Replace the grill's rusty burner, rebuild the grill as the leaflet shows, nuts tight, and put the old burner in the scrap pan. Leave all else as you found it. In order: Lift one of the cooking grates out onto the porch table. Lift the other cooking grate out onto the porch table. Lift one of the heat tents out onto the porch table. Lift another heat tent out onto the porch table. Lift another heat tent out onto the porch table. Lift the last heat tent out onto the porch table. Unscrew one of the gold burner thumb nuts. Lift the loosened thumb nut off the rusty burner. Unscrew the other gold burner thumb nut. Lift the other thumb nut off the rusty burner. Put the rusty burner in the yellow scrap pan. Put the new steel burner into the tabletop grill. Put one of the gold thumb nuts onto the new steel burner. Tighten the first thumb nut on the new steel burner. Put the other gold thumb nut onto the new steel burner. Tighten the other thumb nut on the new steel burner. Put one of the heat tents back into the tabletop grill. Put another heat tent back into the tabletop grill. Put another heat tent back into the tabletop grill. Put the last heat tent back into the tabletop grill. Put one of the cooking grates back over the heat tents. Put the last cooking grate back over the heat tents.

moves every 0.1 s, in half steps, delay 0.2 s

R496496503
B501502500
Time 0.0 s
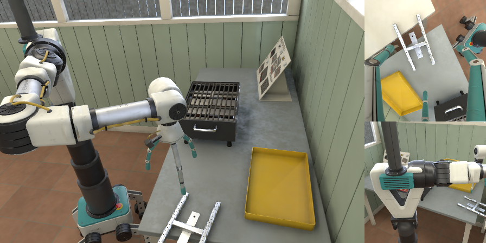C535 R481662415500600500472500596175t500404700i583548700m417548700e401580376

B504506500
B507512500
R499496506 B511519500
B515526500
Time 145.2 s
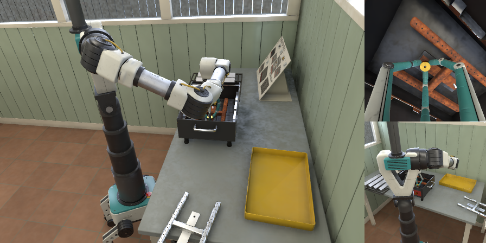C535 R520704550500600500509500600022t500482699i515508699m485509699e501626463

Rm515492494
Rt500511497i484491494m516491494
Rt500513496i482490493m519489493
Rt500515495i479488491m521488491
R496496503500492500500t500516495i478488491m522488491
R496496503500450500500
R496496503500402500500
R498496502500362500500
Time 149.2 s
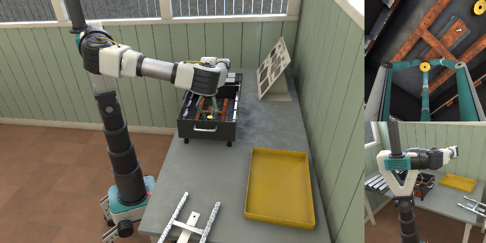C535 R520704550500600500600500499027t500480698i517509699m483511699e509605466

R496500501500670500500t500498500i502502500
R498498500500670500500t500497501
R498498500500668500500i501501501m499500501
R498498500500668500500e493518495
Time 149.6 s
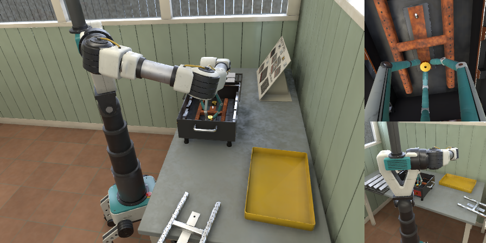C535 R520704550500600500552500415031t500478699i519511699m481511699e508609465

R498498502500668500500
R496498503498670500500
R496498503498670500500
R496498503498670500500
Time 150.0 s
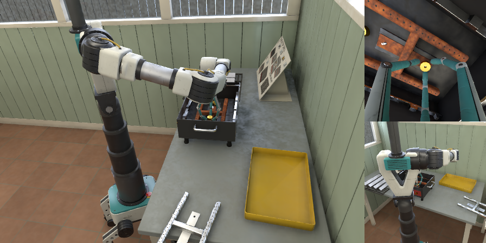C535 R520704550500600500466500406033t500477699i520512700m480511700e507612464

R498498500498668498500
R498498500500668498500
R498498500500668498500
R498498500500670500500e491520495
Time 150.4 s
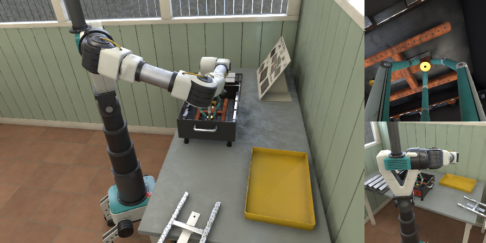C535 R520704550500600500409500458033t500477699i520512700m480511700e506615464

R496498501500670500500
R498496502500670500500
R498498502498668500500
R496498503500668500500
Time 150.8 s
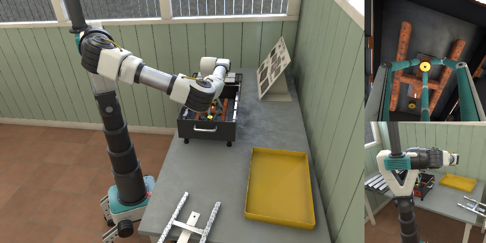C535 R520704550500600500416500554033t500477699i520512700m480511700e504619463

R498498502500660500500t500503500i497498500m503498500
R498498500500620500500t500505500i495497500m505497500
Rt500505500i495497500m505497500
Rt500500501i495497500m505497500
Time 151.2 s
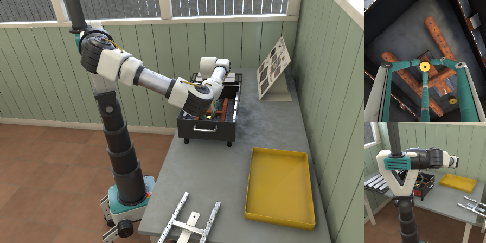C535 R520704550500600500488500599029t500479699i518511700m482510700e502624463

Rt500503499i495497498m505497498
Rt500510496i488493495m512493495
Rt500516494i481490492m519489492
Rt500517494i479489491m521488491
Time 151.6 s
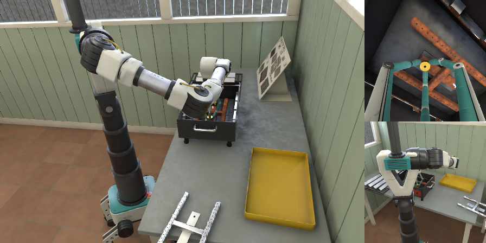C535 R520704550500600500509500600023t500481700i515508700m485509700e501625463

hold
Rt500515495
Ri479488491
hold
hold
Rt500516495i478488491m522488491
Rt500517494i477487490
R496496503m523487490
Ri476487490
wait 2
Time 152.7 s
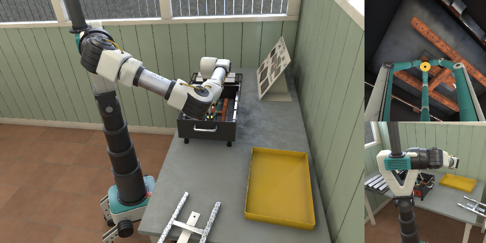C535 R520704550500600500509500600021t500483698i514508699m486508699e501625463

R496494503500452500500
R496494503500402500500
R496494503500358500500t500518494i477486489m525488489
R498496502500340498500
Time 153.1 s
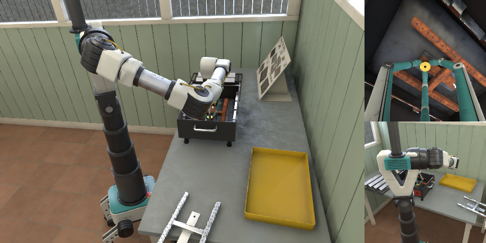C535 R520704550500600500505500600021t500483698i514509699m485507699e501625463

R498494502500334498500m526490489
R498494502500332500500
R498494502500332500500i477485490m525490490
R498494502500332500500e512468500
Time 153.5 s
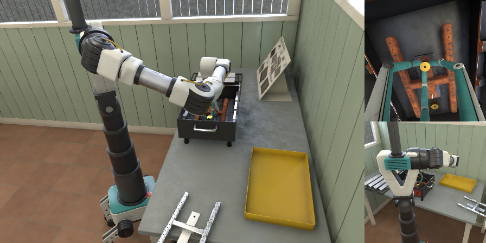C535 R520704550500600500433500574020t500483698i514509699m485507699e503621463

R496494503500332500500
R496496501500330500500
R496496503500330500500
R498494500502330500500
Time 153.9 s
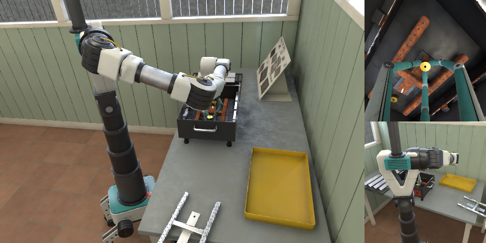C535 R520704550500600500400500506020t500483698i514509699m485508699e505617464

R498494502502330500500t500517494i477484489
R498494500502332500500
R498496502500332500500
R496496503500332500500e508472501
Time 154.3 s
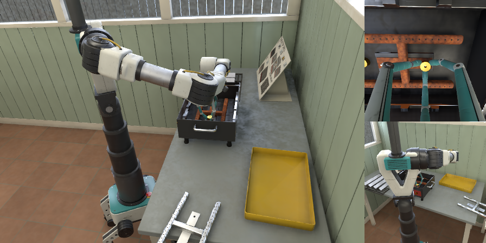C535 R520704550500600500442500418020t500483698i514509699m485508699e507613464

R498494502500330500500m526490490
R498494502500330500500
R498494502502330500500
R498496502502330500500
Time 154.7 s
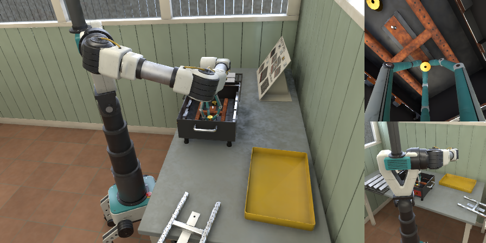C535 R520704550500600500527500404020t500483698i514509699m485508699e508609465

R498496502500330500500
R498496502500330500500
R498496502500332500500
R498494502500332500500
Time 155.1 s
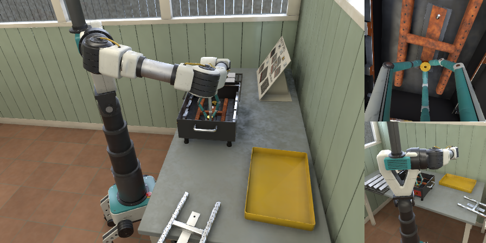C535 R520704550500600500592500462021t500483698i514509699m485508699e509606466

R498494502500332500500
R496496503500346500500t500512496i482487492m520492492
R496496503500430500500t500504499i494496498m507497498
R496496503500528500500t500499500i500501500m499500500e500498498
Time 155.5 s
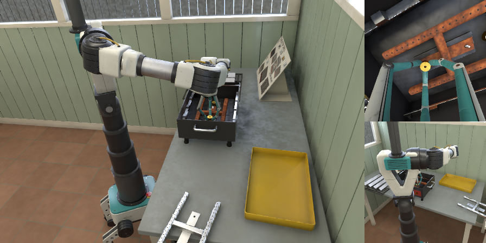C535 R520704550500600500588500548021t500483698i514509699m485508699e509604466

R496496503500608500500i501501500m499501500
R496496501500648500500t500499500i502501500m499501500
R498498500500662500500t500499500i502501500m499501500
R498498498500666500500t500497500i502502500m498501500
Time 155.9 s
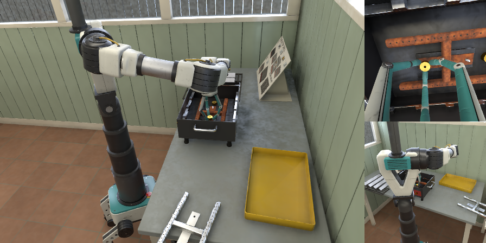C535 R520703550500600500581499559025t500480699i515509700m483509700e510603466

R498498500500668500500t500499500
R498498500500668500500i502501500m498501500
R498498500500670500500t500499500i502501500
R498500500500670500500e495516493
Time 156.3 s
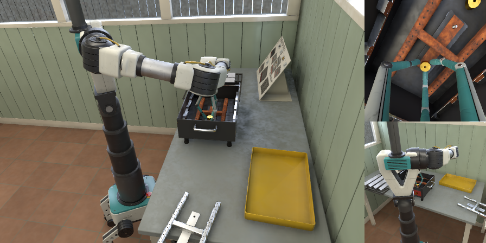C535 R520703550500600500597500477030t500478699i518511700m481511700e509606466

R498498500500670500500t500498501i501500500
R496498501500668500500
R496498503500668500500
R496498501500668500500
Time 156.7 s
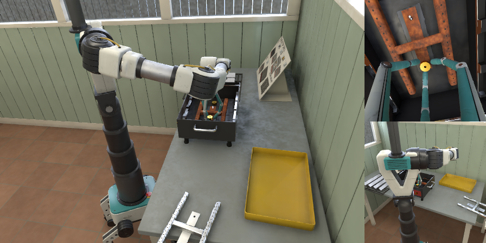C535 R520703550500600500542500409033t500477699i520512700m480512700e508609465

R498496502500670500500
R496498501498670500500
R498498502498670500500
R498498502498668500500
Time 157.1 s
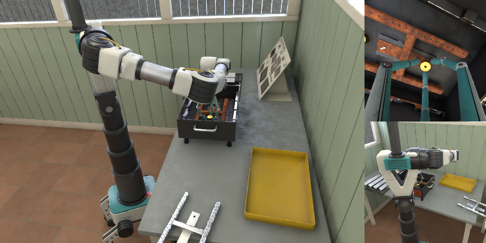C535 R520703550500600500456500410033t500477700i520512700m480512700e507612464

R498498502498668498500e493518497
R496498501500668498500
R498498500500670498500
R498498500500670500500
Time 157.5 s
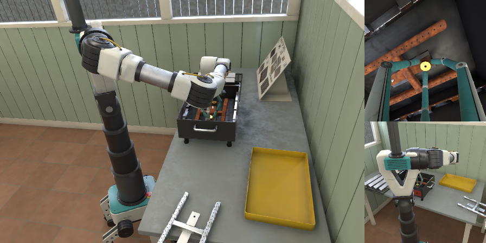C535 R520703550499600500402499479033t500477700i520512700m480512700e505616464

R498498500500670500500
R498498500498668500500
R496498503500668500500
R496498503500660500500t500503500i497498500m504498500
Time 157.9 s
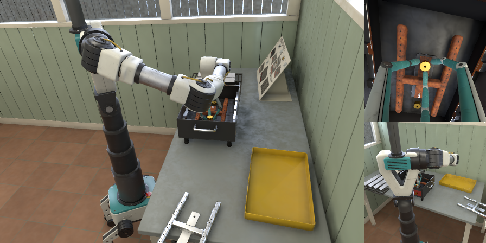C535 R520703550500600500416500554033t500477700i520512700m480512700e504620463

R498498502500620500500t500505500i496497500m506497500
R498498500t500505500i496497500
Rt500501500i495497500m501499499
Rt500502500i499500500m503498499
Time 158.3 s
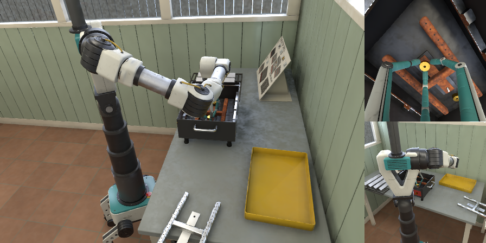C535 R520703550500600500496500600027t500479700i517510700m483510700e502625463

R496498503500504500500t500509497i490495496m511493496
Rt500515495i483491493m519489493
Rt500515495i483491493m518489493
Rm518489493
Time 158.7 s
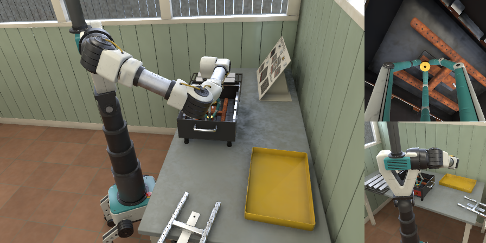C535 R520703550500600500509500600023t500481700i515508700m485509700e501625463

hold
hold
R498496502500450500500t500516494i480489492m522487491
R498496502500400500500t500518494i478488491m524486490e512474498
R498496502500358500500t500519493i477487490m526486489
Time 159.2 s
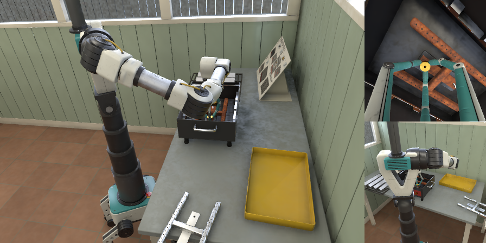C535 R520703550500600500509500600021t500482699i514508699m485509700e501626463

R498496502500340500500i478486490m526488489
R496494501500334500500
R496494503500332500500i478485490
R496494503500330500500
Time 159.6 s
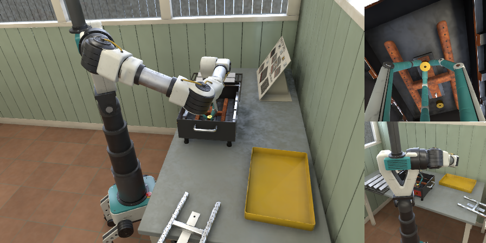C535 R520703550499600500452500587021t500483699i514509699m485507699e503622464

R496494503500330500500
R496494501502330500500
R496494501502332500500
R498494500502332500500m526489490
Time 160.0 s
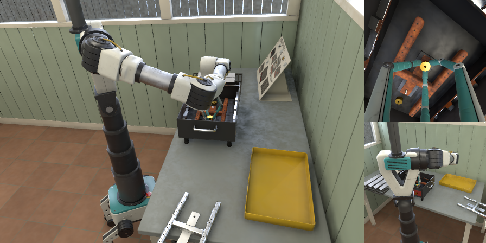C535 R520703550500600500400500506021t500483699i514508699m486508699e505618464

R498494502500330500500e510470500
R498494502500330500500
R498494502500330500500
R498494500500332500500
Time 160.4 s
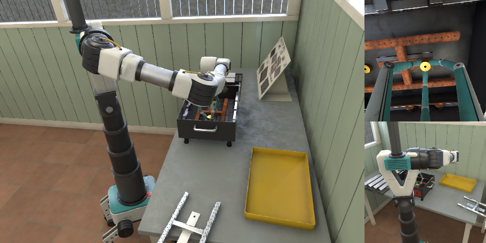C535 R520703550500600500433500425021t500483699i515508699m486509700e506614464

R498494500502332500500
R498494500502332500500
R498496500502330500500
R498496500500330500500
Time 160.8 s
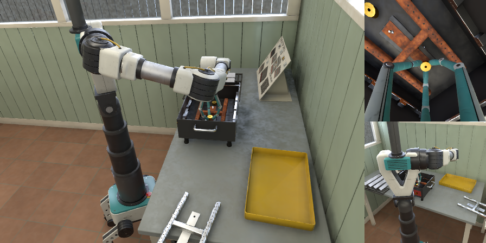C535 R520703550500600500517500401021t500484698i515509699m486510700e508610465

R498496500500330500500e507474503
R498496502500330500500
R498498502500332500500
R498498502500332500500
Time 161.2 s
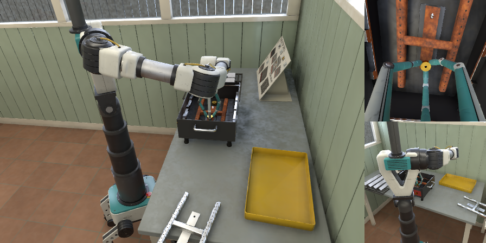C535 R520703550500600500588500452021t500483698i515508699m487510700e509607465

R498496502500332500500
R498496502500330500500t500517495i475485489m525487489
R498496502500338500500
R496496503500380500500
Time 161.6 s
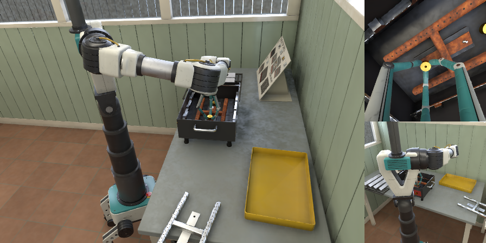C535 R520703550500600500592500538021t500483698i515508699m487509700e509604466

R496498501500430500500
hold
Rt500515495i479488491m522490491
Rt500512497i482490493m518492493
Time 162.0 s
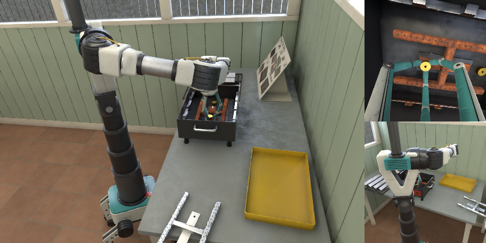C535 R520702550500600500555500584021t500483699i515508699m487509699e510602467

hold
R496496503
R496486503500504500500
R496476501500510500500
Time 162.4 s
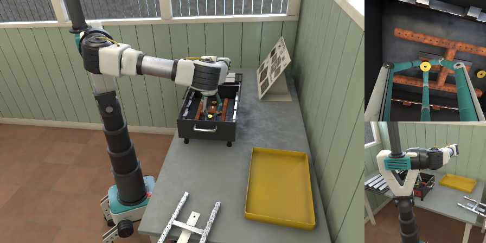C535 R520702550500600500551500586021t500482699i515508699m487510699e510602466

R494468487500534500500
R491466471500562500500m518491493
R488476445500596500500m517490493
R483486430500614500500i481491492
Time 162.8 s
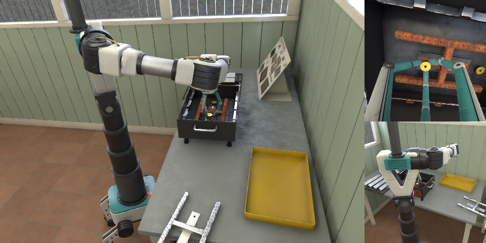C535 R519699549500600500559500581021t500483699i516508699m487510699e510601466

R483508426500598500500t500513496i480490492m518489493e475504427
R485528436500566500500t500515495i477489491m521488492e477508441
R488546455500534500500t500517494i475487489m523487490
R492556477t500512496i481490492m518491493
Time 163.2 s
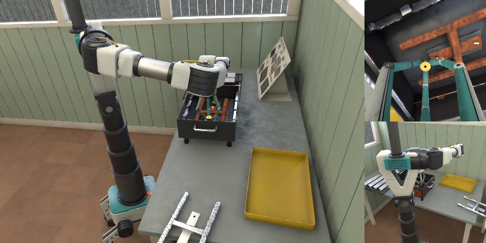C535 R518698539500600500592500540021t500483699i515508699m486509699e507600456

R494550491498506500500
R498538498
R498522500
R498510502
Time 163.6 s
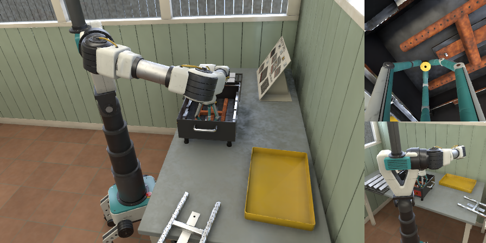C535 R517706535500600500595500530021t500483699i515509699m486509699e505603452

hold
hold
hold
hold
hold
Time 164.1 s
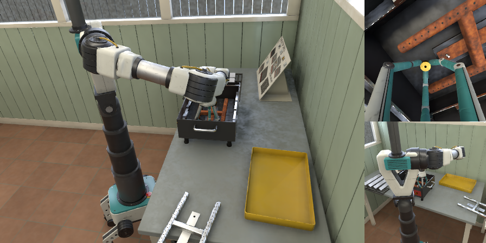C535 R517709535500600500595500530021t500483699i515509699m486509699e505605453

Rt500506499i490495497m509496497
Rt500499500i500500501m500500501
Ri501500500m499500500
Rt500499500i501501500m499501500
Rt500498499i501501499m499501499
Rt500498500i502501500m498501500
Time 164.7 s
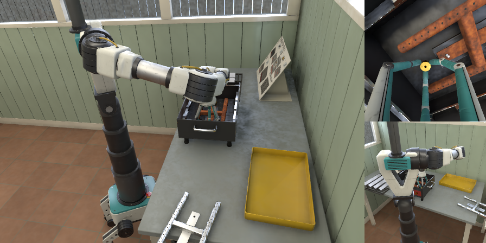C535 R517708535500600500595500530025t500481699i516509700m484510700e505605453

Rt500495500i505503500m494503500
hold
hold
hold
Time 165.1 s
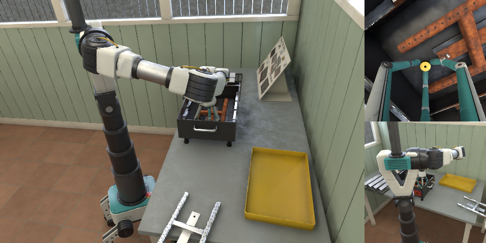C535 R517708535500600500595500530031t500478699i519511699m482511700e505605453

hold
Rm500499500
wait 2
R498492500
R498480500
R498460500
R498438502500502500500
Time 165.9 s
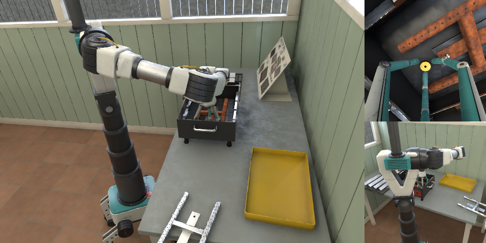C535 R517708535500600500595500530037t500475699i522513699m478513700e505605453

R499422506500522500500t500494501i505503500m495503500
R498418513500554500500t500493501
R502424522500588500500t500495500
R504438534500612500500
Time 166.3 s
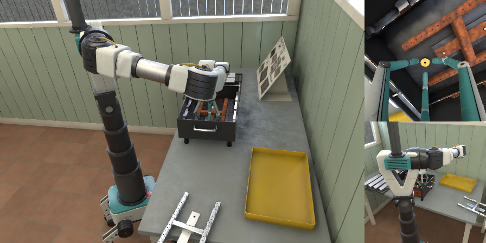C535 R517699535500600500597500525044t500471700i525514700m475514700e505601451

R506454544500624500500e513490530
R509470551500628500500
R510482557500630500500
R511490561500632500500
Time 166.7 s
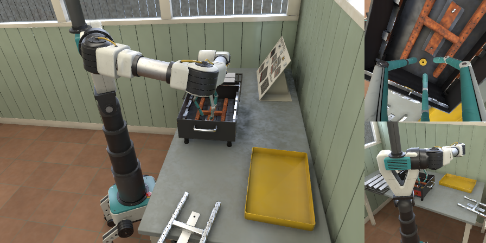C535 R518690540500600500595500469050t500469699i527516700m473515700e507599453

R509494561500632500500
R509498563500632500500
R511498563500630498500
R512500567500628498500
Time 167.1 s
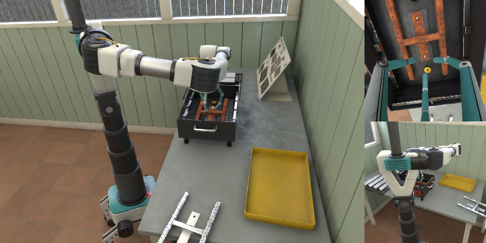C535 R520689549500600500553500415050t500469699i527516700m473515700e509600461

R512506565500608498500
R508514557500576500500
R505516540500542500500
R502510522
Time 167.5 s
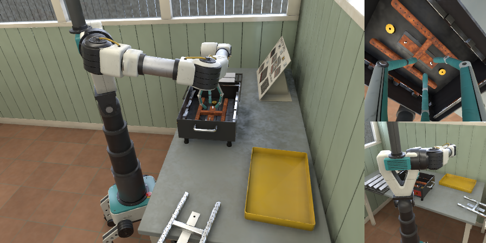C535 R522689559500600500491500400050t500469699i527516700m473515700e511603471

hold
hold
hold
hold
